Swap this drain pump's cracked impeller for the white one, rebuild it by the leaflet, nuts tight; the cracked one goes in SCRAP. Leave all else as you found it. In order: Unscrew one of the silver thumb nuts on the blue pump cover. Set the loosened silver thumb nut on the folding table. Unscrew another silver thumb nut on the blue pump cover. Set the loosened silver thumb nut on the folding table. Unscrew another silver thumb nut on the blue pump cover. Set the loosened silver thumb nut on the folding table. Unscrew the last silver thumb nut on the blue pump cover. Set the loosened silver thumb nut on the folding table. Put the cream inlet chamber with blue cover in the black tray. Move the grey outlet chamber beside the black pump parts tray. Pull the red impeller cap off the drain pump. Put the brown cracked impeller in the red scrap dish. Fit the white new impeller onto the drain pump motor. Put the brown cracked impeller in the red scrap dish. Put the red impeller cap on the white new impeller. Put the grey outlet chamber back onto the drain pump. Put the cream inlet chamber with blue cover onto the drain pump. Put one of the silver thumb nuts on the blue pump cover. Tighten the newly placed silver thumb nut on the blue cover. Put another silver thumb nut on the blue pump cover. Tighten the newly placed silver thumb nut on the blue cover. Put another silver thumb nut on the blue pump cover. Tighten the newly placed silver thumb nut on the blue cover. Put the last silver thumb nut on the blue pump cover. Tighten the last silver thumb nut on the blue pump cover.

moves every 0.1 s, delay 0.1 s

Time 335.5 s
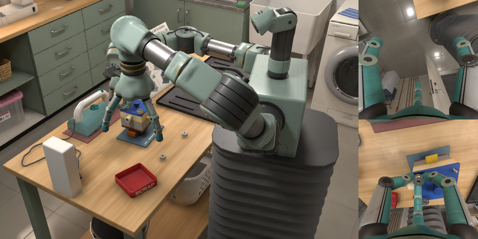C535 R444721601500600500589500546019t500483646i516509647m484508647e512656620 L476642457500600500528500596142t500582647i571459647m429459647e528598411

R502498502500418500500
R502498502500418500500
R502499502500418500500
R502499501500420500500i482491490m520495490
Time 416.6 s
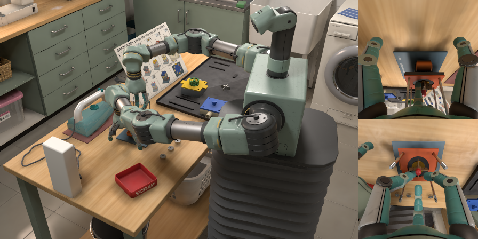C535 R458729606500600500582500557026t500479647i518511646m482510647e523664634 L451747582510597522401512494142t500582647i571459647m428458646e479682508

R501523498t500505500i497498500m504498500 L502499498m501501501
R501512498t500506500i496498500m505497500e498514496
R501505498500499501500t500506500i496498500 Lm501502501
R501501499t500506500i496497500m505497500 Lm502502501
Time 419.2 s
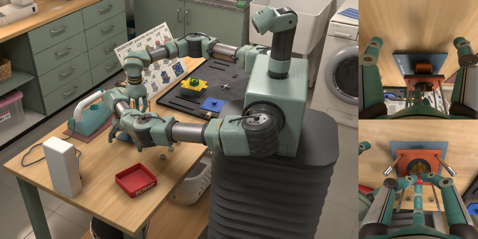C535 R458733605500600500582500557007t500490646i513507646m491505646e522668634 L450749582512596525401513494142t500582647i571459647m426456645e480684507

hold
R501498500 Lm510511505
Lm510512505
hold
Lm511512505
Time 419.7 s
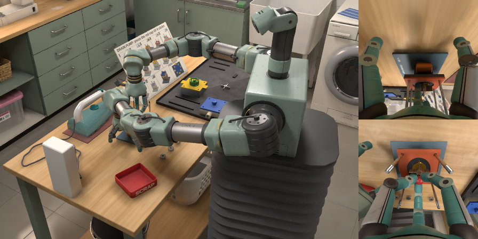C535 R458731605500600500582500557007t500490646i513507646m491505646e523667634 L451749582512596525401514495142t500582647i571459647m427457645e480684507

Lm511512506
Lm511513506
R500500501
Lm512513506
hold
R501500500 Lm513514505
Rt501519489m524489484
hold
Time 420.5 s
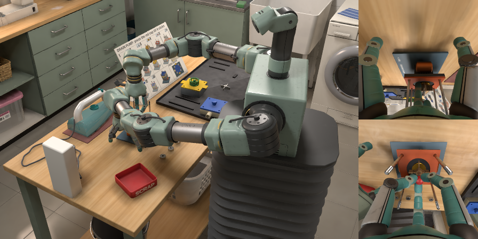C535 R458732606500600500582500557007t500490646i513507646m491505646e522667634 L451749582512596526401514495142t500582647i571459647m428458646e479684507

hold
R500494500 L502502499m513514506
R500488500t501515491i476487483m520490487 L502495498
R500476500t501512493i479489486m517492490 L501483498m514514506
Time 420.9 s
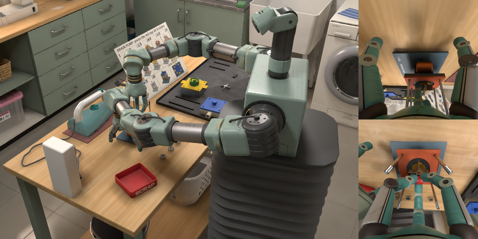C535 R458731606500600500582500557007t500490646i513507646m491506646e522667634 L451749583512596525401514495142t500582647i571459647m428459646e480684507

R501466500t501511495i481490488m515493492 L501470498
R503453499t501509495i483491489m513494493 L501457498e496476503
R506446499t501509496i484491490m512495493 L503447499m498497499
R515445502t501508496i485492491m511495494 L503443498m490490496
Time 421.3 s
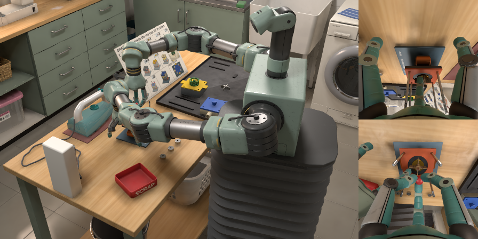C535 R458721606500600500582500557008t500489646i512507646m490506646e523662634 L451741583511597522401512494137t500582647i571459647m441471652e478680507

R526451508t501508496 L503442498m489489495
R542464516t501508496m510496494 L502443498
R556476523t501507496i486493492m510496495 L501444498m496496498
R567487528t501507496 L501446498
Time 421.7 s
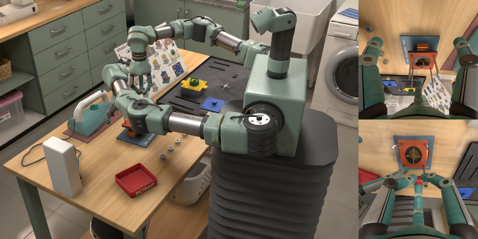C535 R466707609500600500582500557009t500489646i512507646m490506646e528652639 L451724582510597522401512494142t500582647i571459647m430461647e476670506

R573493530t501507496m510496495 L502449499
R576496530 L502459498
R577498530t501507497 L502470498
R577499530 L502482497
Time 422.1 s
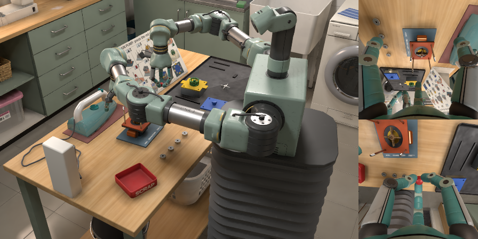C535 R487705619499600500582501557009t500489646i512507646m490506646e546651652 L451709583510597522401512494142t500582647i571459647m429459646e476660506

R577499530
R576499530
R576499529
R571499527
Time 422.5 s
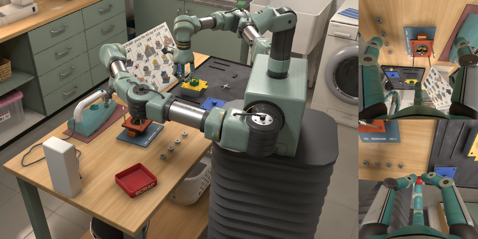C535 R511705629499600500582501557009t500489646i512507646m490506646e570653661 L451706582510597522401512494142t500582647i571459647m429459646e476657506

R564499524 L501499498
R549499519
R535499513t501506497i488494493m508497496
R520499507t501504498i490495495m506498497
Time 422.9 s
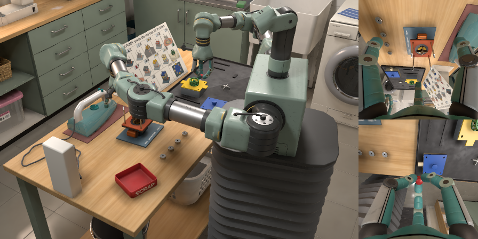C535 R529705636499600499582501557009t500489646i512507646m490506646e592656664 L451706582510597522401512494142t500582647i571459647m429459646e476657506

Rt501504498
Rt501505498
Rt501505498i489494494
hold
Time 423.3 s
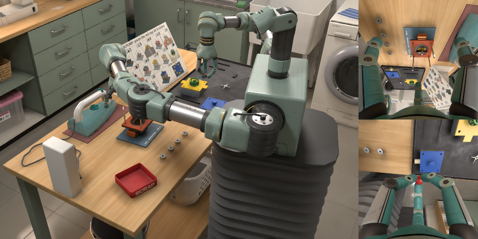C535 R533705638500600499582500557009t500489647i512507646m489506647e597657664 L451706582511597522401512494142t500582647i571459647m429459646e476657506

hold
hold
R501498498
R501497497
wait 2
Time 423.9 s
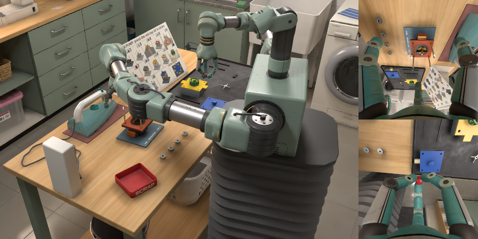C535 R533705638500600499582500557009t500488647i512507646m489506647e597657664 L451706582510597522401512494142t500582647i571459647m429459646e476657506

hold
hold
B500498498
B499493494
B498485487
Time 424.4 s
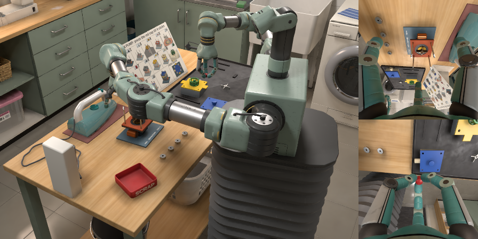C535 R533705638500600500583500556009t500488647i512507646m489506647e598657664 L451706583511597522401512494142t500582647i571459647m429459646e476657507

B497476480
B496467473
R503500504500500501500 B495460468
R503500503 B494454462
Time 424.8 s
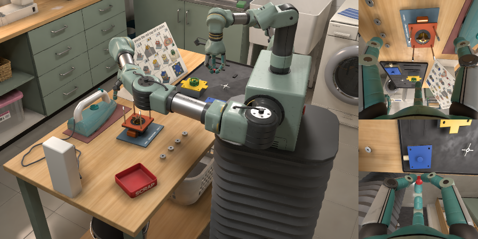C535 R545705650500600500586500551009t500488647i512507646m489506647e609657671 L460706600512597521401512500142t500582647i571459647m429459646e480657521

B492449457
B491444453
B491441451
B491439449
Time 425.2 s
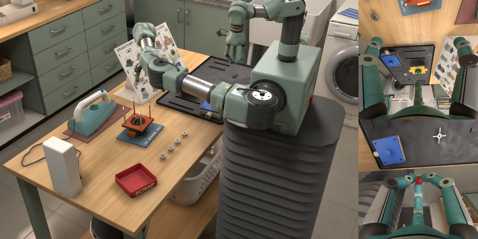C535 R572705674500600500592500540009t500488647i512507646m489506647e637657686 L481706636514597519402512512142t500582647i571459647m429459646e490657552

B491438448
B491438448
B491440450
B491443452
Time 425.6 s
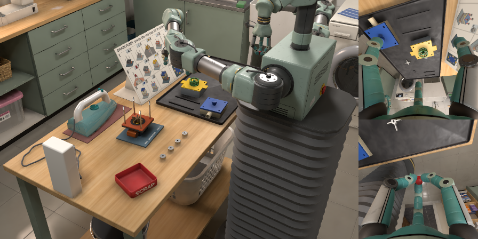C535 R607705698500600500597500526009t500488647i512507646m489506647e672657699 L511706673517597517404512527142t500582647i571459647m429459646e507657588

B492447456
B493451460
B494457465
B495465470
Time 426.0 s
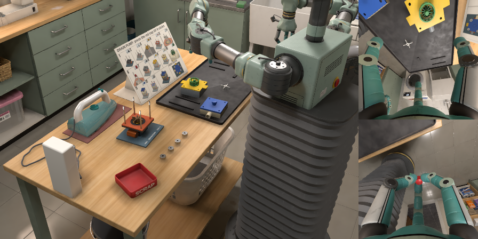C535 R639705713499600500599501514009t500488647i512507646m489506647e704657707 L540706700519597515408512538142t500582647i571459647m429459646e526657617

B496473476
B498480483
B499488491
hold
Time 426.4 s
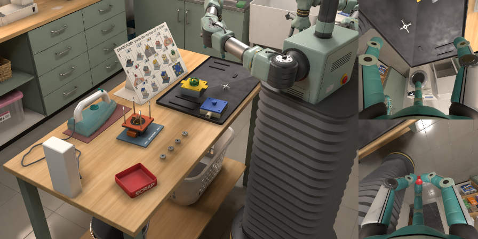C535 R655705719499600500600501508009t500488647i512507646m489506647e722657709 L556706712520597513411512544142t500582647i571459647m429459646e539657632

hold
hold
hold
hold
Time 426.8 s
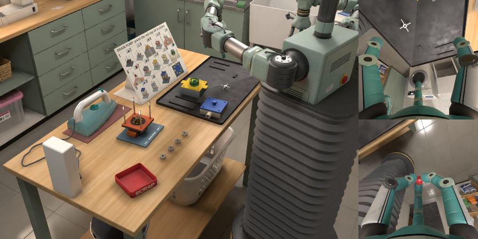C535 R655705719500600500600500508009t500488647i512507646m489506647e724657710 L556706712520597514411512544142t500582647i571459647m429459646e540657634

hold
hold
hold
hold
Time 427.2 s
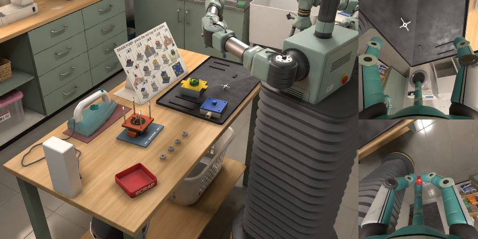C535 R656705719499600500600501508009t500488647i512507646m489506647e724657709 L557706713520597513411512544142t500582647i571459647m429459646e540657634

hold
hold
hold
hold
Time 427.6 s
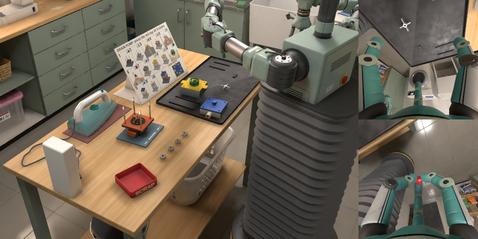C535 R655705719500600500600500508009t500488647i512507646m489506647e724657709 L556706712520597513411512544142t500582647i571459647m429459646e540657634

L496499493t500492500i493504500m507504500
L490499487t500488500i489506500m511506500
L480499476499500501500t500488500i490506500m510506500
L470498465499500502500t500491500i491505500m510505500
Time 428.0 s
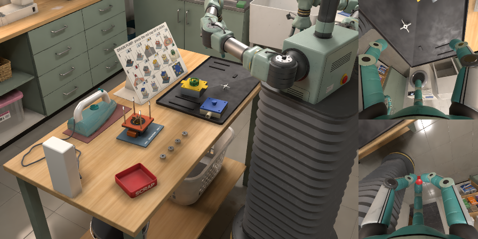C535 R655705719500600500600500508009t500488647i512507646m489506647e724657709 L555706711520597513411512544128t500572647i562464647m437464647e539657633

L460498454498500503500t500494500i490506500m510506500
L453498446t500496500i490506500m510506500
L449498441498500503500t500495500i491505500m510506500
L448499439498500503500t500493500i490506500m510506500
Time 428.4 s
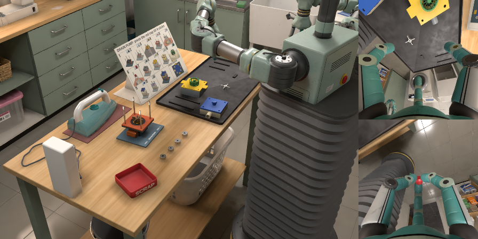C535 R655705719500600500600500508009t500488647i512507646m489506647e724657709 L543706698517598512411510544106t500564647i551470647m449471647e527657622

L448499439497500503500t500492500i490506500m510506500
L448499439497500503500t500492500i490506500m510506500
L448498440497500503500t500491500i490506500m510506500
L447498439t500491500i496502500m505502500
